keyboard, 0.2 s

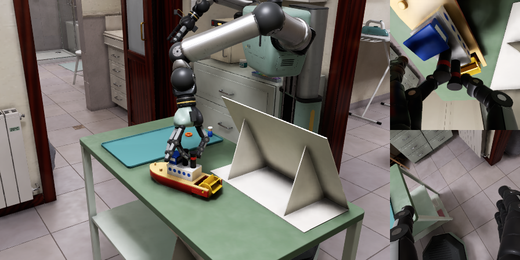R -108 351 2118, -64 73 -24, -14 20 97, 126, tips 0 -75 145, 23 74 147, 0 74 147, -23 74 147. L -4 534 1126, 13 93 -35, 94 0 35, 15, tips 0 17 144, 23 -78 145, 0 -16 146, -23 -89 140. Base. Camera 654, 0 37 93, 100 -1 0

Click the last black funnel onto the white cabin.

L> z3 thumb 0 4 0 index 0 -2 -1 middle 0 -4 0
